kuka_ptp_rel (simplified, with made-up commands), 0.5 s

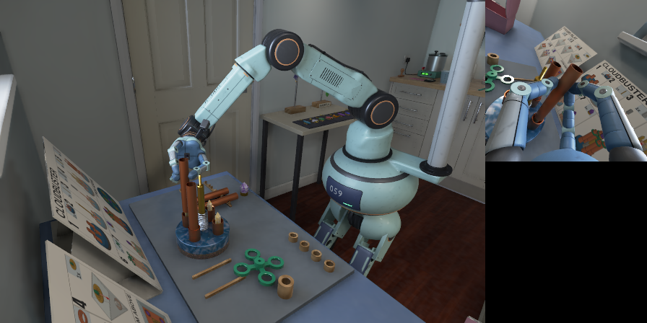R joints 26 48 83 97 84 -51, 645 -50 190, 57 82 -6, 82 -57 5, 12, tips 0 -22 146, 7 9 142, -4 8 140. Torso joints 273. Base. Camera 896 515 509, -54 -72 -43, -80 60 1

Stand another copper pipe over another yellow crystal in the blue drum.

PTP_REL {A1 -0.06, A2 1.22, A3 -0.29, A4 0.14, A5 0.07, A6 -0.93}
GRIP(0.5)
